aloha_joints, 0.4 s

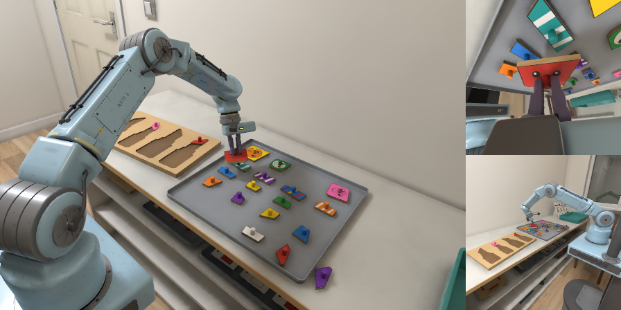R joints -27 62 -24 70 -20 78 -71, 647 90 90, -18 -38 -91, 87 -49 3, 11. Torso joints 518. Base. Camera -11 -458 637, 64 54 -55, 66 -75 4
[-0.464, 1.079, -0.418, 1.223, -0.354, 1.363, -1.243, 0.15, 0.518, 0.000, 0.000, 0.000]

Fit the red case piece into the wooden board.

[-0.655, 1.055, -0.456, 1.298, -0.207, 1.480, -0.879, 0.00, 0.517, 0.000, 0.000, 0.000]
